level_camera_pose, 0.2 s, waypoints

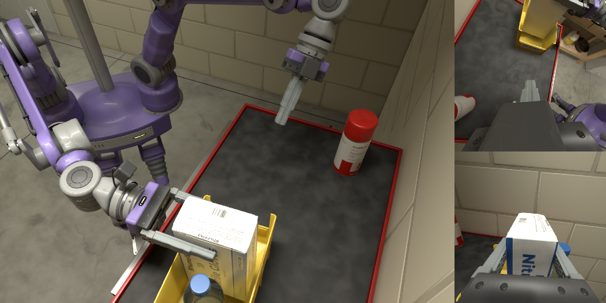R -32 489 255, 94 8 -34, -34 0 -94, 64. L 100 499 526, -37 82 -43, -93 -37 10, 0. Camera 699, -2 75 66, 100 3 0
R492622314594508466466500406064 L525625382463582457407463510000

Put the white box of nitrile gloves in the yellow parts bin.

R492629313594509467467500406051 L525625382463583458408463509000
